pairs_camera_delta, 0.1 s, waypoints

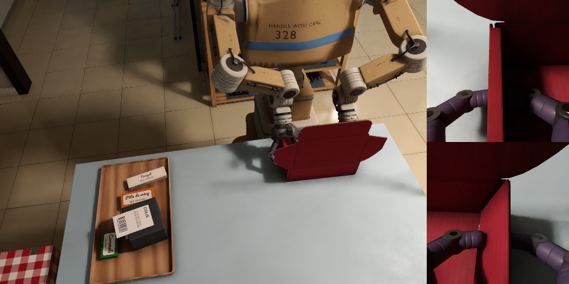R 256 82 1241, 12 99 8, -99 12 0, 21, tips 0 -21 129, 0 17 128. L 481 70 1254, 12 99 9, -99 13 -1, 4, tips 0 10 130, 0 -10 130. Base. Camera 1054, -7 -64 -76

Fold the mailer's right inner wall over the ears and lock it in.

R: position x=-4 y=+2 z=+0 rotation rx=+0.4 ry=-0.1 rz=-0.2 grip=-18 thumb thumb_x=+0 thumb_y=+15 thumb_z=-6 index index_x=+0 index_y=-15 index_z=-7 | L: position x=+1 y=+0 z=+0 rotation rx=-0.5 ry=+0.0 rz=-0.1 grip=-4 thumb thumb_x=+0 thumb_y=-10 thumb_z=-6 index index_x=+0 index_y=+18 index_z=-11 | base forward=+0 left=+1 turn_left=+0.0
